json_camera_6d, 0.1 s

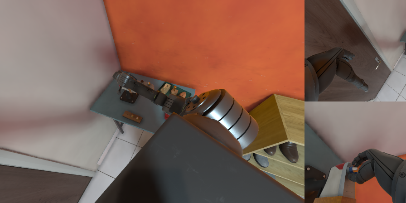R -218 -146 801, 6 7 100, -80 -59 9, 27, tips 12 19 104, 20 59 105, 5 57 105, -8 34 55, -18 33 50. L -521 144 -141, 0 59 81, 76 53 -38, 81, tips 13 10 103, 18 -89 104, 3 -89 105, -11 -90 102, -24 -88 86. Base. Head -50 54. Camera 1523, 0 -58 -81
{"right": {"position": [-0.218, -0.146, 0.801], "rotation": [-0.592, 0.806, -0.023, -0.804, -0.589, 0.085], "gripper": 0.027, "thumb": [0.012, 0.019, 0.104], "index": [0.020, 0.059, 0.105], "middle": [0.005, 0.057, 0.105], "ring": [-0.008, 0.034, 0.055], "little": [-0.018, 0.033, 0.050]}, "left": {"position": [-0.521, 0.144, -0.141], "rotation": [0.649, -0.617, 0.445, 0.760, 0.527, -0.380], "gripper": 0.081, "thumb": [0.013, 0.010, 0.103], "index": [0.018, -0.089, 0.104], "middle": [0.003, -0.089, 0.105], "ring": [-0.011, -0.090, 0.102], "little": [-0.024, -0.088, 0.086]}, "base": [0.000, 0.000, 0.000], "head": [-0.864, 0.946]}

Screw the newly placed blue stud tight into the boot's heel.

{"right": {"position": [-0.218, -0.150, 0.796], "rotation": [-0.593, 0.804, -0.026, -0.803, -0.590, 0.086], "gripper": 0.030, "thumb": [0.014, 0.016, 0.104], "index": [0.020, 0.058, 0.105], "middle": [0.006, 0.058, 0.105], "ring": [-0.008, 0.034, 0.055], "little": [-0.017, 0.033, 0.049]}, "left": {"position": [-0.520, 0.143, -0.140], "rotation": [0.650, -0.615, 0.447, 0.760, 0.526, -0.381], "gripper": 0.081, "thumb": [0.013, 0.010, 0.103], "index": [0.018, -0.089, 0.104], "middle": [0.003, -0.089, 0.105], "ring": [-0.011, -0.090, 0.102], "little": [-0.024, -0.088, 0.086]}, "base": [0.000, 0.000, 0.000], "head": [-0.864, 0.946]}
